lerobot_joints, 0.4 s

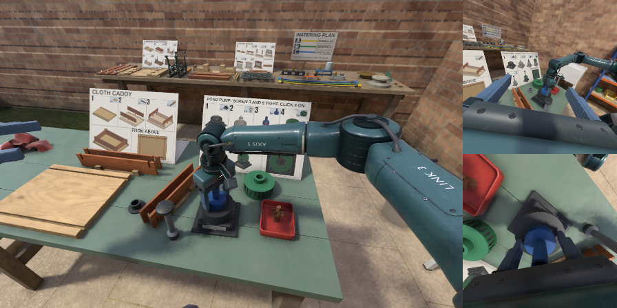R joints 88 16 -99 78 -90 79 -151, 509 -46 891, 0 0 -100, -55 84 0, 67. L joints 36 53 -3 82 -49 82 -60, 504 316 1142, 28 -96 -7, -96 -29 2, 110. Torso joints 394. Base. Camera 115 -16 1338, 80 -15 -59, -19 -98 0
{"right_j1.pos": 87.6, "right_j2.pos": 16.5, "right_j3.pos": -99.5, "right_j4.pos": 78.3, "right_j5.pos": -90.2, "right_j6.pos": 79.3, "right_j7.pos": -151.1, "right_grip.pos": 61, "left_j1.pos": 35.6, "left_j2.pos": 52.6, "left_j3.pos": -3.2, "left_j4.pos": 81.7, "left_j5.pos": -48.8, "left_j6.pos": 82.0, "left_j7.pos": -60.1, "left_grip.pos": 100, "t1.pos": 394.4, "forward.pos": 0.0, "left.pos": 0.0, "turn_left.pos": 0.0}

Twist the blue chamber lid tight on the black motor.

{"right_j1.pos": 87.5, "right_j2.pos": 16.4, "right_j3.pos": -99.4, "right_j4.pos": 78.2, "right_j5.pos": -90.3, "right_j6.pos": 79.5, "right_j7.pos": -165.9, "right_grip.pos": 61, "left_j1.pos": 35.6, "left_j2.pos": 52.6, "left_j3.pos": -3.2, "left_j4.pos": 81.7, "left_j5.pos": -48.8, "left_j6.pos": 82.0, "left_j7.pos": -60.0, "left_grip.pos": 100, "t1.pos": 394.4, "forward.pos": 0.0, "left.pos": 0.0, "turn_left.pos": 0.0}
